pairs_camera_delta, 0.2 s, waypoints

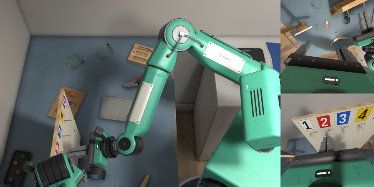R -224 198 1185, -92 19 34, 2 -86 52, 3. L -198 291 1008, 1 52 85, 56 -71 43, 110. Base. Camera 1445, 0 -52 -85

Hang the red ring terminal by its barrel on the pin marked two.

R: position x=-5 y=+0 z=+1 grip=-3 | L: position x=+0 y=+0 z=+0 rotation rx=+0.0 ry=-0.1 rz=+0.0 | base forward=+0 left=+0 turn_left=+0.0
